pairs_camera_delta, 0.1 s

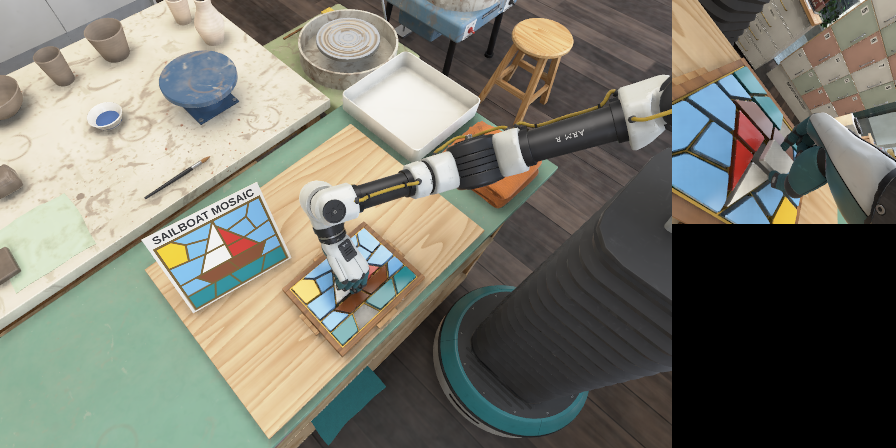R 23 135 917, -16 67 73, 74 57 -36, 20, tips 16 21 124, 15 68 125, 7 45 63, -10 42 56, -22 42 51. Base. Camera 924, -1 -49 -87

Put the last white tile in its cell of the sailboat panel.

position x=+0 y=+1 z=+2 rotation rx=+0.0 ry=-0.3 rz=+0.1 grip=-15 thumb thumb_x=+1 thumb_y=+15 thumb_z=-3 index index_x=+2 index_y=-14 index_z=-3 middle middle_x=+0 middle_y=+0 middle_z=+0 ring ring_x=+0 ring_y=-1 ring_z=+1 little little_x=+0 little_y=+0 little_z=+0 | base forward=+0 left=+0 turn_left=+0.0
